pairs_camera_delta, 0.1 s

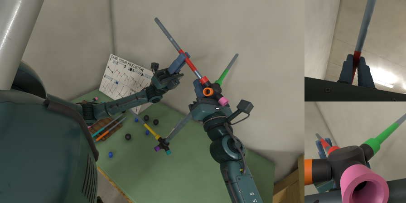R 155 -56 463, -13 -83 54, 92 11 38, 18. L 97 -135 441, 43 -50 -75, -72 31 -62, 11. Base. Camera 677, 8 -78 -61

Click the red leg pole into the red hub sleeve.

R: position x=-1 y=-3 z=+1 rotation rx=-0.4 ry=+0.1 rz=+0.2 grip=-18 | L: position x=-1 y=+3 z=+0 rotation rx=+0.2 ry=+0.4 rz=+0.7 grip=-11 | base forward=+0 left=+0 turn_left=+0.0
